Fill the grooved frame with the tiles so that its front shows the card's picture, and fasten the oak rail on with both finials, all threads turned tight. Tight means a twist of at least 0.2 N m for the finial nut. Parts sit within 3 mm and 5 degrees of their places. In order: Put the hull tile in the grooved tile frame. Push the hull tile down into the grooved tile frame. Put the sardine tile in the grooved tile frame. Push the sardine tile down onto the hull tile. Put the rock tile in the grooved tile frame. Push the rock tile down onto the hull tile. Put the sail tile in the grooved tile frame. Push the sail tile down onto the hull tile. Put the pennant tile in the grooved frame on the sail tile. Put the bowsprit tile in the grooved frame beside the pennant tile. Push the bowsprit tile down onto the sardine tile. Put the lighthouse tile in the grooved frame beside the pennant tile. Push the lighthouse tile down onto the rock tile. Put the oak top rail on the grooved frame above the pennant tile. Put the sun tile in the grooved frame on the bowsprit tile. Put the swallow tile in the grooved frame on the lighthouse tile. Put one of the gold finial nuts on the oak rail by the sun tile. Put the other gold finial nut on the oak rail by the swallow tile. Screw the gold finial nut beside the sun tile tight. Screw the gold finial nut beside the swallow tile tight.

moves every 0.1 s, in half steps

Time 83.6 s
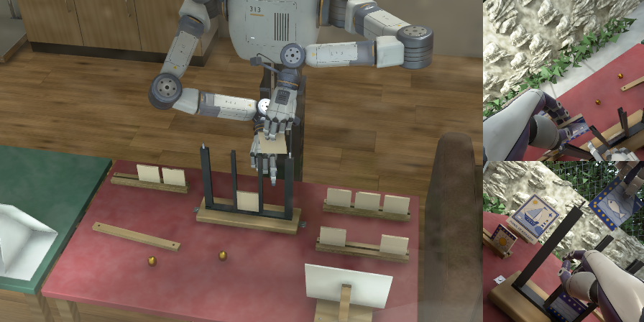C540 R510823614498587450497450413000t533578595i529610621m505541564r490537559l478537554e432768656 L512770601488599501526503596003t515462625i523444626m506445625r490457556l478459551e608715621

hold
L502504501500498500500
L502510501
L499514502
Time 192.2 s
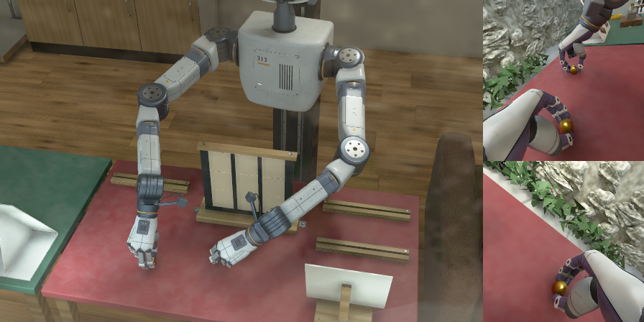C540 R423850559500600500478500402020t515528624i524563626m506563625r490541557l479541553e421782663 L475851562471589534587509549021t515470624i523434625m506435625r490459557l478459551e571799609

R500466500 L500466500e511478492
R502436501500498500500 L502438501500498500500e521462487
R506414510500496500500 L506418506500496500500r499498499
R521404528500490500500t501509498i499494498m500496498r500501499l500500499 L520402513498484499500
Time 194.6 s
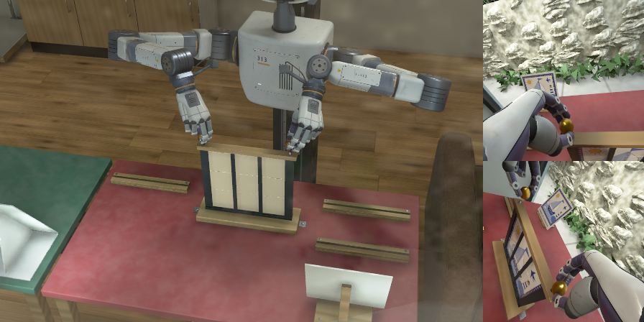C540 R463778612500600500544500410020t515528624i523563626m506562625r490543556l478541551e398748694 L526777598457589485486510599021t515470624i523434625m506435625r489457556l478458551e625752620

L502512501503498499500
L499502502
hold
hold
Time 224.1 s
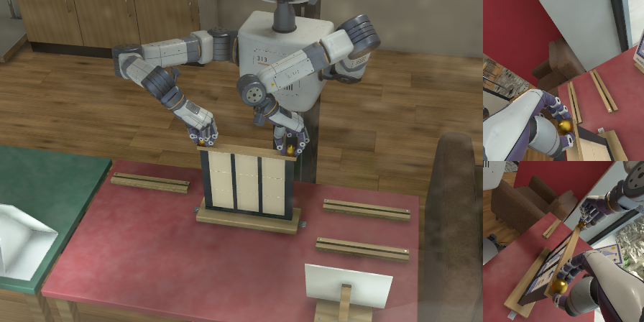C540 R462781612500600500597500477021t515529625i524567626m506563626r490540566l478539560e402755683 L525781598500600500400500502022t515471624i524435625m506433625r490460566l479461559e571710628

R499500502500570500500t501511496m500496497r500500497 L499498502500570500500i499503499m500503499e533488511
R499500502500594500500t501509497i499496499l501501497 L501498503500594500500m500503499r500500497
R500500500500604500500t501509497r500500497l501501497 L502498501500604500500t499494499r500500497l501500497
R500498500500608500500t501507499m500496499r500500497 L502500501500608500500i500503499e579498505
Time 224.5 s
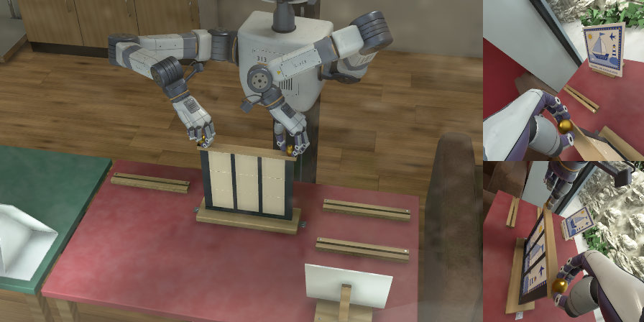C540 R462782612500600500565500424020t515530624i524567626m506563625r490540562l479540556e398751693 L525781598500600500421500561021t517470624i523436625m506434625r490460562l479461555e580709629

R501498498500606500500t501509498i499495499l500500498 L501500498500606500500t498492498i500504499m500504499r500500497
R503498499500606500500t501511497i499494498r500500497l500500498 L501500498500606500500t498490497i500504499r500500497l500500498
R504500497500606500500m500497499l500500498 L501500498500606500500e606534502
R504500497500610500500r500501497l500501498 L504500497499608502500t499490497m500505498r500499497l500499498
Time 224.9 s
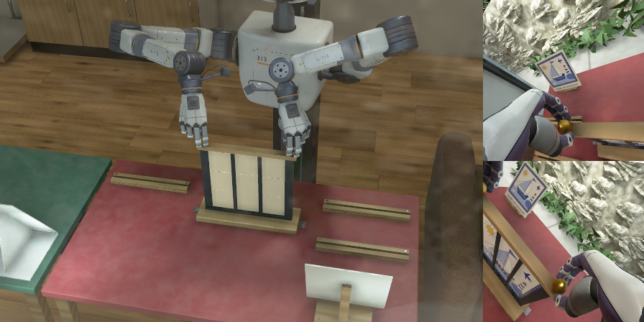C540 R462782613500600500500500400019t513530624i524565625m506561625r490540559l479540554e400741695 L525781599501600500481500598020t516470624i524437625m506434625r491460559l479461553e598712629

R502500497500614500500t503512497l500501498e557436451 L504500497501612503500e618562502
R503498495499616502500t504512497r500501498l500501498 L503500495501614503500l500499499
R501498494501614503500 L503500495500612500500
R501500494501612503500e584458432 L501500494499610502500m500504499r499499499l500499499e580578501
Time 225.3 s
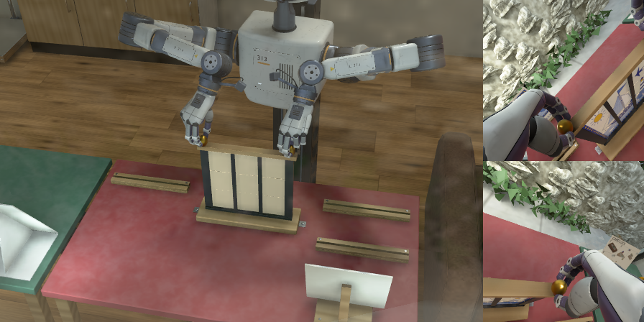C540 R462781613501600500431500428019t512529624i523565625m506561624r490541557l478541552e412730684 L525781599501600500554499584020t516470624i524437625m506435625r491459557l479460552e619725629

R499500493502608501500t506513497i500497500r500501499l500501499e586458440 L499500493501606503500
R501500494502604501500e596444455 L499500493501604503500e537588479
R499500493502604501500t507513497r500501499e610430467 L499500493502604501500e516606459
R498500492502608501500m500499499r499502499e605448467 L500500491502606501500r500498499l500499500e493604450
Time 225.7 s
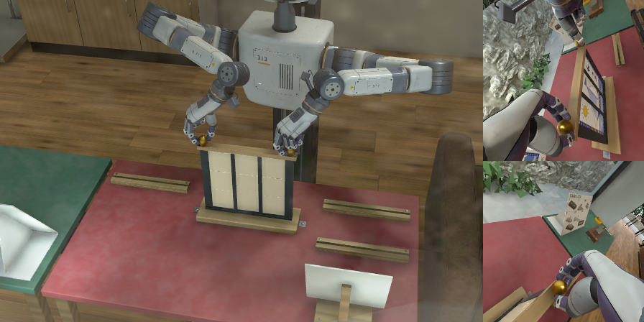C540 R463781613500600500400500490019t511529624i524564625m506561625r490542556l478542551e430720675 L526781599501600499596499528020t516471624i524437625m506435625r490458556l479459551e627742626

R498500492500612500500t508513496 L498500492502610501500
R495502493501612498500e562512454 L495502493502610501500t497490497
R495502493503598499500e556506465 L495500493503598502500
R495500493503576499500e543502476 L495500493503576502500
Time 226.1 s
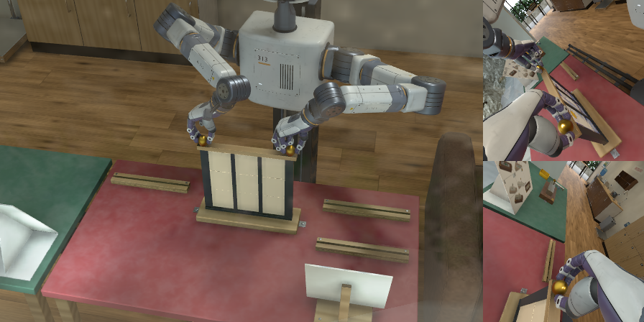C540 R463781613500600500417500556019t512529624i524565625m506562624r489543556l478542551e443718668 L526781599500600499592500461020t517470624i524437625m506434625r490457556l478458551e620752617

R495500493500544500500t509513497i499497499m500497499 L494500494502542501500
hold
L493500496501502498500
R491502495
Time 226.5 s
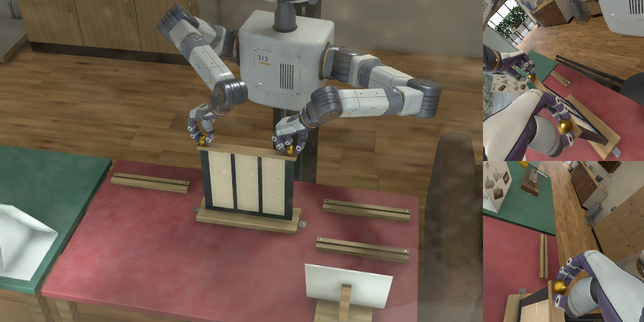C540 R463781613499600499425500566019t514530624i523565625m506563625r489543556l478542551e446718667 L526781599500600499586500449020t517470624i524436625m506434625r490457556l478458551e617753615

R491502495 L493500496503500499500
R491502495501498498500t503506499i500498499m500498499 L493500496503498499500t498495499i500502500m500502499
R491502495501496498500t500499500i500501500m500501500 L494500494503494499500t500501500i500499500m500499500
R491502495501476498500t500498500i500503500m500503500 L493500496501474498500t500502500i500497500m500497500
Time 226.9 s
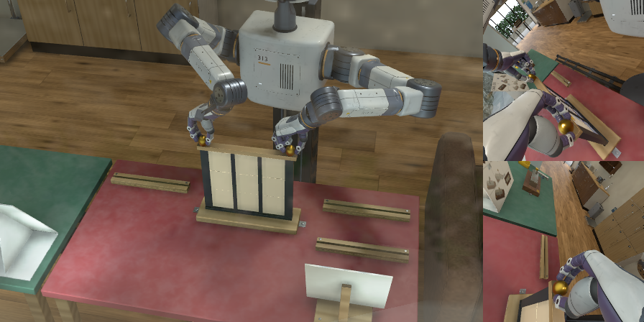C540 R462781612499600499424500565023t512527624i523565625m505564625r489543556l478542551e446718667 L526781599500600500587500451022t517472624i524436625m506434625r490457556l478458551e617753615

R495502497503448499500t501498500i500504500m500503500 L493500496500448500500
R500502500503420499500i500502500 L498502499500420500500m500499500
R503500504501402498500e463476541 L501500503500400500500
R503498504500392500500 L500498504500392500500
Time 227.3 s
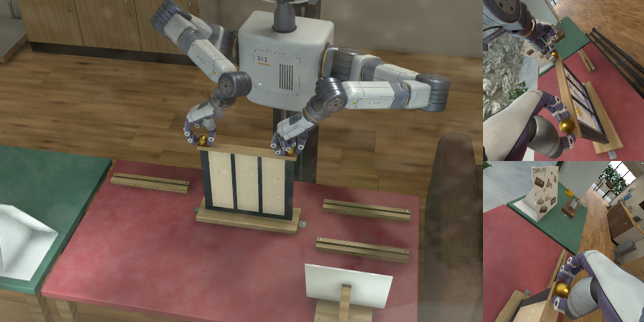C540 R462782612500600500401500515027t514525624i523568625m505567625r489543556l478542551e441715672 L526782598501600500600499505026t516473624i524434625m506432625r490457556l478458551e624751620

R500498504500392500500 L498498503499392502500e525464530
R499500502500394500500t499502499 L497500501499394502500
R498502499501394498500e422508558 L498500499500394500500
R498500499500392500500 L497500498500392500500
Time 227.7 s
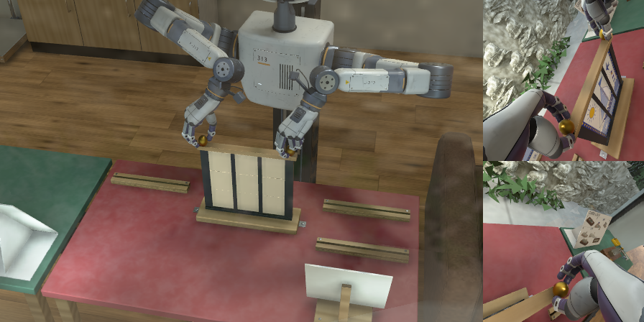C540 R462782612500600500416500446028t514525624i523568625m505567625r489543556l478542551e428714682 L526782598500600500572500569026t516474624i524434625m506432625r490457556l478458551e627744624

R497500501500388500500 L497500498500388500500e440434489
R497500501501386498500t499503499 L496500500500386500500
R496502500501388498500e412560559 L496500500499386497500t501498499
R497502498501390498500 L498500499499386497500
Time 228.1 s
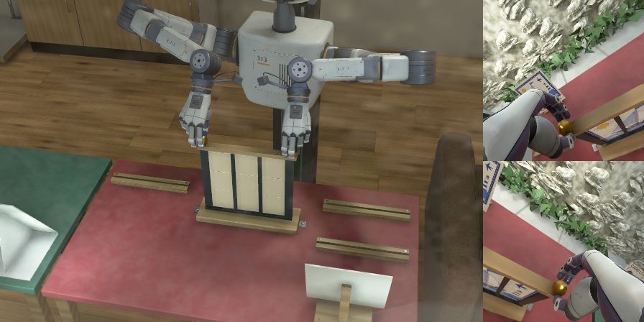C540 R462781612499600500476500403027t514526624i523568625m505567625r489543556l478542551e411723694 L525782598499600500504500600025t516473624i524434625m506432625r490457556l478458551e613732622

R498502499499392497500 L502500497499390497500e393444486
R501500498499394497500 L501500498501394498500t500499500e394440501
R501500498499398497500e457586499 L501500498502398497500e398430519
R501500498501400498500t500501500e467610473 L500500500502398497500e401436525
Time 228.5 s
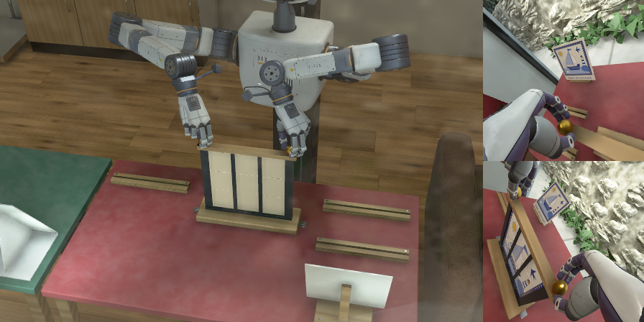C540 R462781612499600500545500411026t513527623i523568625m505567625r489543556l478542551e400737698 L525782598499600500438500579025t517473624i524434625m506432625r490457556l478458551e594720622

R497502498501398498500t500500501e481612455 L500500500501396498500e406446530
R497502498501392498500 L500502500501392498500e410460526
R501502498501396498500t501499501m500501500r500499501l500499501 L501500498501398498500t500501500r500501501l500500501e423470524
R503500499501408498500t502502500i501500500m501497500r501497509l501497508 L501498498500410500500t498499501i500502501m500503501r500503509l501503507
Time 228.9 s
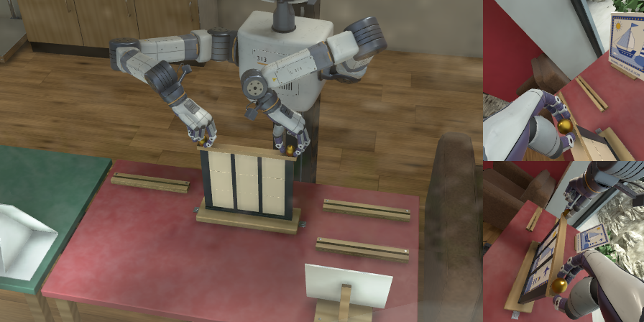C540 R462782612500600500592500461027t514526624i523569625m505567625r490543556l478542551e400753689 L525782598500600500402500520025t517473624i524434625m506432625r490457556l478458551e576711627

R502500501501436498500t502505500m501496500r501497510l501497509 L502498501500436500500t498498501i500503501m500505500r500503510l501503509
R500500500500464500500t501505500 L502500501500464500500t499497501i500504501m500500499
Rt500504500m500501500 Lt500495500i500506500m500499499
R501500503500502500500t500501500i499499500m500499500 L499500502500504500500t500499499i499503499m500501499
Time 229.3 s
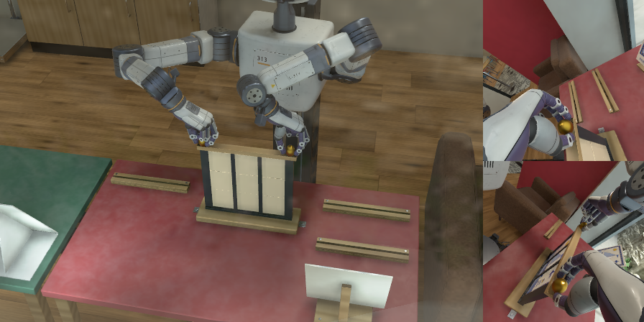C540 R462782612500600500599500483022t515530624i524569625m506565625r490540566l479539560e403756683 L526781598500600500400500497022t515472625i524436626m506433625r490460566l479461560e572712626

R501500503500530500500t500505498i499496499m500496498r500500499l500500498 L499500502500530500500t501494498i499504498m500505499l500500499e508494507
R502500501500558500500t501506498m500495498r500500497l501500497 L500500500500560500500t501491497i498505498m500506499r500500497l500500497
R499500502500586500500t501508498i499496499m500495498 L499500502500586500500i499506498l501500497
R499498502500600500500t502509498r500500497l501501497e477460558 L499500502500602500500t500491498r500500497e560492508
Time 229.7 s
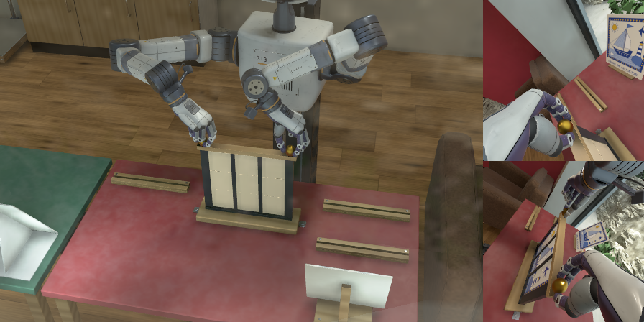C540 R462782612500600500582500443019t514531624i524567625m506563625r491540563l479539557e399754689 L525782598500600500408500539020t516470624i524437625m506435625r490460563l479461557e577710628

R502498501500608500500i499496500r500500497e488438555 L500500500500606500500t500490498m500505499r500500497l501499497
R503498499498608499500i500495499l500500498 L500500500500606500500t500489497i499506498
R503498499498608499500t503510497m500495499r499500497l500500498 L501500498500606500500m500506498r500500497
R502500497500606500500l500500498e527436497 L501500498500606500500t499490498i499505499m500505499r500500497l500500498e604528503
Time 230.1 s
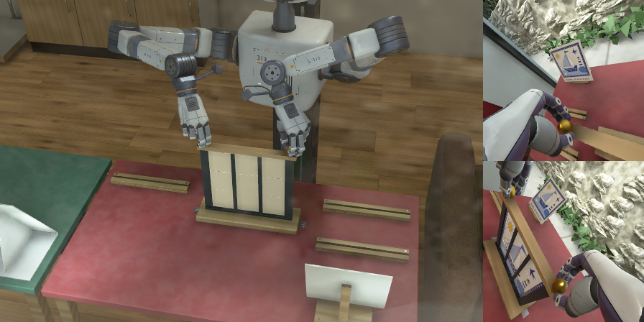C540 R462782613501600501524500403019t514530624i524566625m506562625r490540560l479540554e399742697 L525782598500600500457500591019t516471624i524438625m506435625r490460560l479460555e592711628

R502500497499606502500t503511497i499496499r500501497l500501498 L501500498500606500500t499491498m500505498l500500498
R502500497499612502500 L501500498502610501500t499492498i499504499m500504499r500499497l500500498e614554504
R503500495499616502500 L502502497502614501500t500490497m500504498l500499498
R501498494499616502500m500497499r499501498l500501498e582440435 L502502497502614501500t500489497m500505498
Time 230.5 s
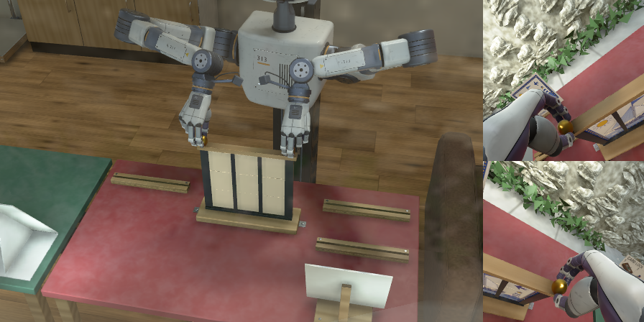C540 R462782613501600500452500413019t513529624i523565625m506561625r491541558l479541552e408730690 L525782599501600500531500595020t515471624i524438625m506436625r490459557l479460552e613721628

R501500494501612503500e591438439 L502502497499612502500t500487497i499505499r499499499
R499500493502608501500 L500500496501606503500l500499499
R499500493502604501500t505513497i500498500r500502499e585468442 L500500496502602501500r500499499
R498500492502604501500t506513497e588468448 L498502495502602501500t498488497r500498499e521582475
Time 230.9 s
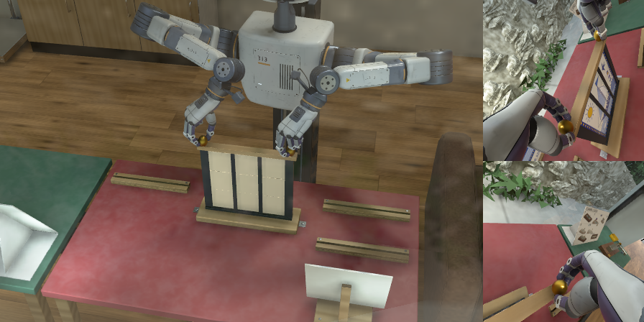C540 R462782613501600500406501466019t512529624i523565625m506561625r490542556l478541551e424721679 L526781599501600500586499551019t516471625i524438626m506435625r490458556l478458551e627736628

R498500492502606501500e590472454 L498502495502604501500e501596457
R498500492502610501500t507513497m499498499 L499502493502608501500e480592450
R495502493502614501500e573500456 L498502492503612499500
R495502493502604501500t508513497e562502463 L497502494503604499500
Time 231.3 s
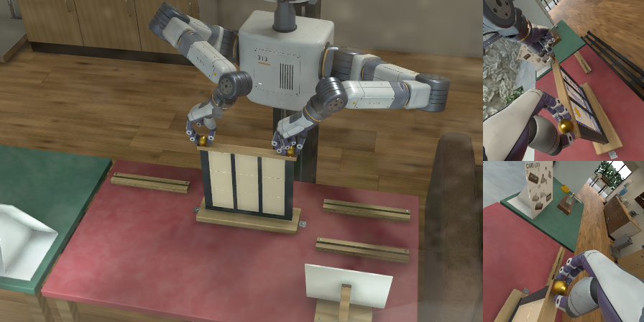C540 R463782613500600500408500539019t512529624i524564625m505561625r490543556l478541551e439718670 L526781599500600499598499481019t516470625i524437626m506435625r490457556l478458551e624752620

R495500493500588500500e543508471 L496502495503588499500
R494500494500556500500 L496502495502556501500
R492500493 L495502497503526499500
R492500493502508501500 Lt496489497i499507498m500506498
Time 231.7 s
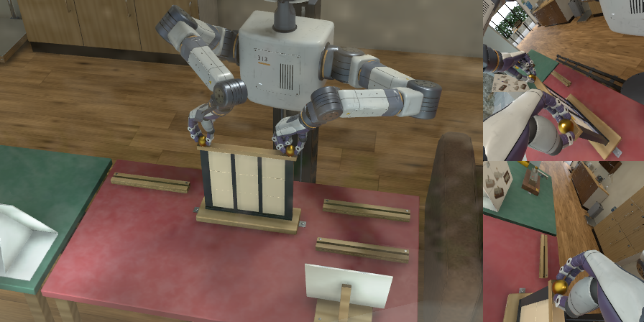C540 R463782613500600500425500566019t513530624i524565625m505562625r490543556l478541551e445719666 L526782599499600499586500450019t516470625i524437626m506435625r490457556l478458551e617754615

hold
hold
R491500495501496498500t505508498i499498499m500498499 L493502496503496499500t498493498i499504499m500504499
R491500495501488498500t501502500i500499500m500499500 L493502496503490499500t500498500i500501500m500501500
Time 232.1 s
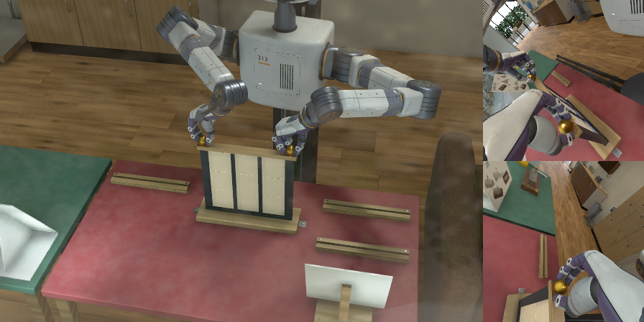C540 R463782613500600500424500566019t513529624i523565625m505562625r490543556l478541551e445719666 L526782599499600499587500451020t515471625i524437626m507435625r490457556l478458551e617754615

R491500495501464498500t500498500i500502500m500502500 L495502497503464499500t500501500i500498500m500498500
R491502495500438500500t500497500i500504500m500504500 L495502497501438498500t500503500i500496500m500496500
R495502497500410500500t501498500e469478535 L497502498501410498500t500504500i499496500m500495500
R500500500501396498500i500501500 L499500502501396498500m500498500
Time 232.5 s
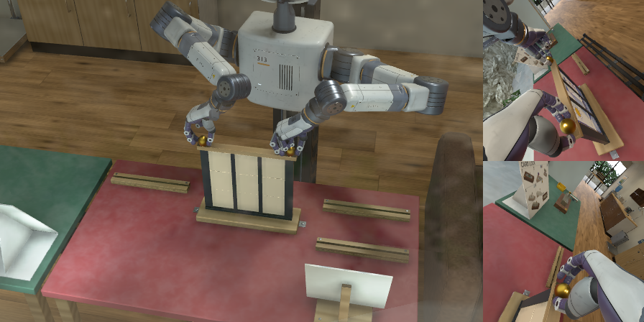C540 R462782612500600500403500525028t513524625i523569625m505566625r490543556l478541551e441717670 L525782598501600500600499494028t515475625i524433626m507431626r490457556l478458551e623752619

R503498504501392498500m500501500 L500498504502392501500i500498500
R501498503500396500500t500501499e437490552 L498498503501396503500i500498500r500501502l500501501e517462523
R499500502500394500500 L497500501500394500500r500502504l500501504
R498500499500392500500t500501499e423510560 L498500499500392500500t500499499i500500499r500503505l500501503
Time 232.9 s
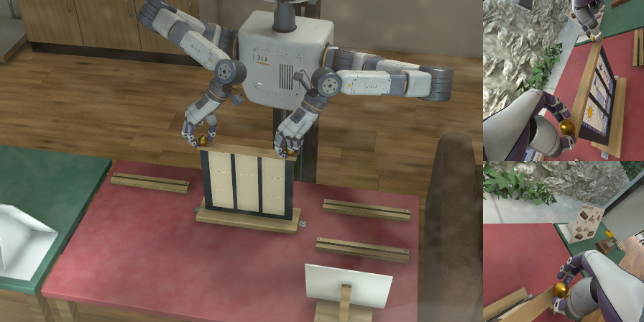C540 R462782612500600500411500455028t513524624i524568625m505566625r490543556l478541551e430715680 L526782598500600500579500562030t516476625i524431626m507431625r490458558l478459553e627746624

R500500500500390500500 L497500501500390500500r500501506l501501505
R499500502500390500500t500502500 L497500501500390500500l500500503
R499502502501388498500e409552561 L497500501501386498500t499500500r500499503l500500503e412430481
R497502498501388498500 L498502499501386498500r500500502l500500502
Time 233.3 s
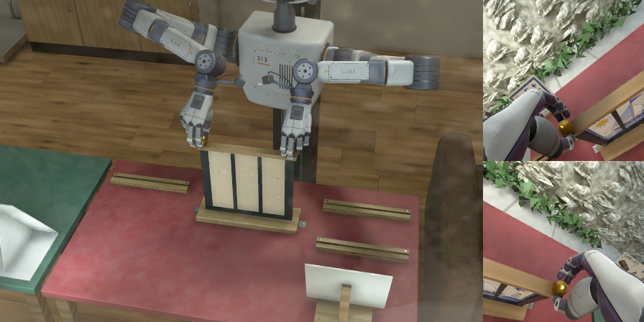C540 R462782612499600501465500406027t514525624i524568625m505566625r490543556l478541551e413722692 L525782598499600500516500599029t515475624i524431625m507431625r490459564l478460557e616735621

R498500499499390497500t499500500 L498500499499388497500
R498500499499392497500e440570533 L500500500500392496500r500500502e392440493
R498500499499398497500t500499500m500501500r500499501l500499501 L500500500502396497500r500501501l501500501e395420517
R499500497499400497500t501500500r500499502l501497503e463592489 L500500500502398497500r500501501e399422529
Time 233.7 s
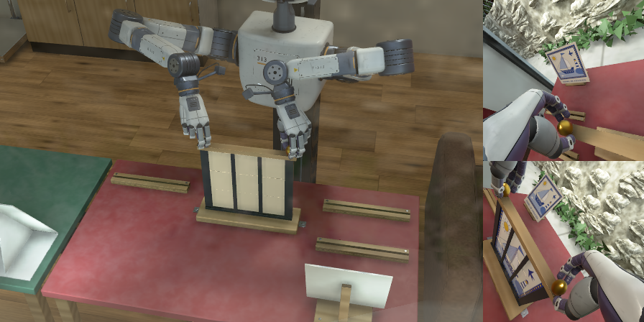C540 R462782612499600500528501404027t513525624i524568625m505567625r490543556l478541551e401734699 L525782598499600500454500589029t515475624i524431625m507431625r490459565l478460558e597722620

R501500498501398498500t502500500m501502500r500498506l501498505e472618464 L502500501501396498500e403436531
R497504498501394498500m501501500r500499504 L500500500501394498500l500501501e406450530
R497502496501392498500r500497504l500500503 L499500497501394498500e416466524
R501500498501402498500r500499505l500501503 L501500498501404498500e430482514
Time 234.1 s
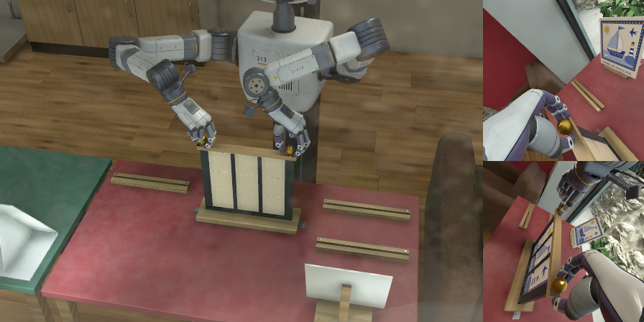C540 R462782612500600500588500452028t515525624i524569625m506568625r490540562l479539556e399752691 L525782598500600500404500529029t515475624i524431625m507431625r490460566l479461559e579712626

R503500502500418500500t500505500i501500500m500495500r500499505l500500504 L502500501500420500500t500495500i500504500m500505500e447488514
R502500501500446500500i500499500r500501504e521522459 L502498501500448500500
R500500500500472500500 L499498502500474500500t500495500i500504500m500505500
R500500500500494500500t500504500m500501500 L499500502500494500500t500500499i500505500m500500499
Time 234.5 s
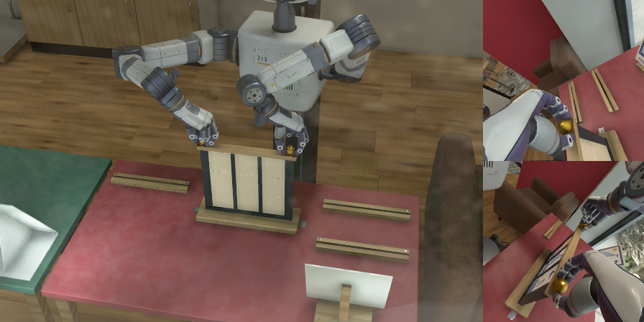C540 R462782612500600500599500483022t515529624i524568625m506565626r490540566l478539560e403756682 L525782598500600500400500497022t515472625i524435625m507434626r490460566l479461560e571710628

R499500502500512500500t501504499i500497500m500497499r500500499 L500502500500512500500
R499500502500542500500t501509497i499495499m500495498r500500497l501500497 L500500500500542500500t500497499i499500500m500504499
R500500500500570500500m500494498e476480548 L497500501500570500500t501487497i499503498m499508498r500499498l500500498e531490510
R499500502500592500500t502511497i499494498m500494498r500500497 L499498502500592500500t502482496i498506498m499510497r500500497l501500497
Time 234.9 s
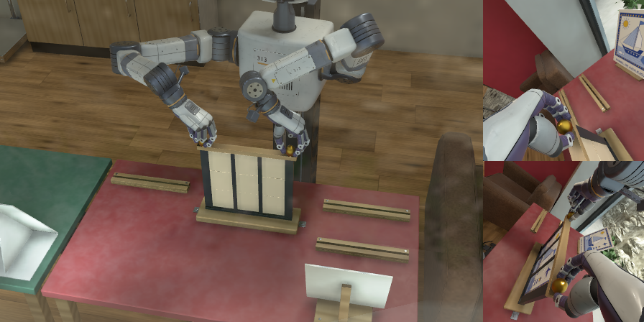C540 R462782612500600500588500453019t515531624i524567625m506563625r490540564l479539557e400755687 L525782598500600500404500529019t516470624i524436625m506435626r490460565l478461559e574709628

R501498503500604500500t502514496i499493498m500494498r500500497l501500497 L501498503500604500500t501484496
R502498501500608500500r500500497 L502498501500608500500t500485495i499507498m500510496r500500497l501499497e580498508
R503498499500608500500t502516495i499491498m500493497r500500497 L503498499500608500500t499481494i499509497m500511496r500500497
R503498499498608499500t503519493i498490497m500492496r500500497l500500498e517440507 L503498499500606500500t499479493i499510497m500512495l501500498
